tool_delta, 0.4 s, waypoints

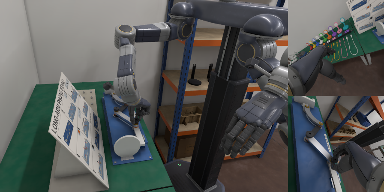R -2 514 751, 0 100 -1, 48 0 87, 26, tips 15 26 124, 24 68 125, 7 67 125, -10 40 66, -21 39 59. L 271 334 420, 0 100 0, 87 0 50, 96, tips 15 12 123, 21 -106 124, 4 -106 125, -13 -107 122, -28 -104 102. Base. Camera 613, 3 47 88, 100 -6 0

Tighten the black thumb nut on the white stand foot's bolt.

R500501500499501491497t500499500i500494500m500498500r500500500l500500500 L500500500500500500500 B500500500
